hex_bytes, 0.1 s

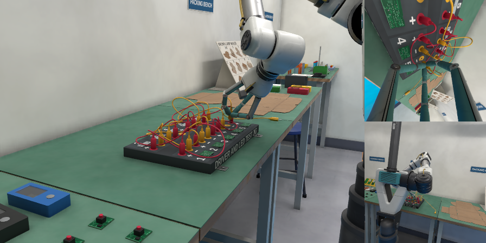R 154 232 1015, -30 68 67, -28 -73 62, 2, tips 0 -4 197, 9 3 198, -9 3 198. Base. Camera 1102, 0 25 97, 100 -1 0

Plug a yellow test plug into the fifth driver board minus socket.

80981682C800800800FFF800800800800800800800800800800800800
